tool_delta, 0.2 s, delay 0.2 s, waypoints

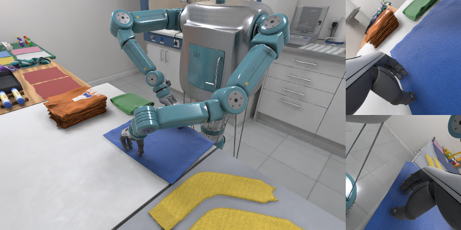R 13 524 750, 1 100 0, 75 -1 -66, 45, tips 15 17 125, 21 77 125, 4 77 125. L -148 524 567, 0 100 0, 75 0 -66, 45, tips 15 -17 125, 21 -77 126, 4 -77 125. Base. Camera 1364, 0 54 84, 100 0 0

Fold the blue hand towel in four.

R500500504500500500499t500500500i500500500m500499500 L500500504501500498501t500501500i500500500m500500500 B500500500
